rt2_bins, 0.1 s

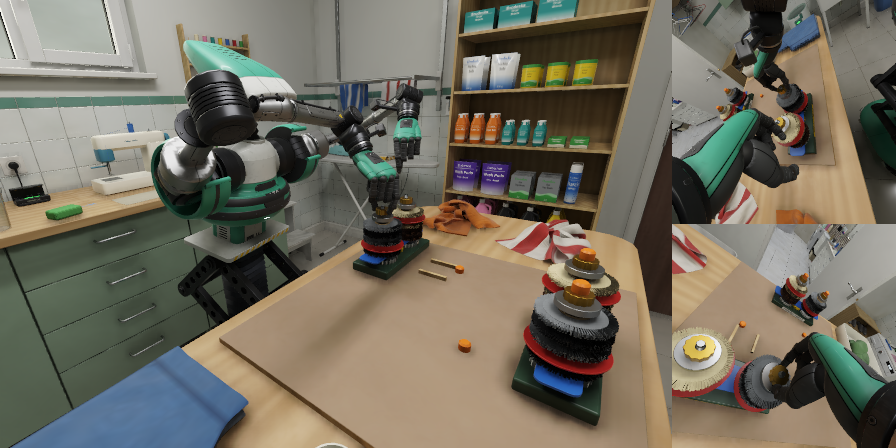R 464 0 171, 1 1 -100, 93 -36 0, 16, tips 13 25 124, 15 68 125, 7 45 63, -10 42 56, -22 41 51. L 431 220 228, 0 0 -100, -26 96 0, 28, tips 15 -17 124, 15 -76 125, 6 -44 74, -10 -41 66, -22 -39 60. Base. Camera 734 -709 413, -46 82 -35, 88 48 -3

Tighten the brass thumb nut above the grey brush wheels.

0 127 128 128 127 128 91 251 128 125 129 127 130 128 128 128 128 128 128 128 128 128 128 128 128 128 128 128 128 180 128 128 128 128 128 128 128 128 128 128 128 128 128 128 128 128 128 128
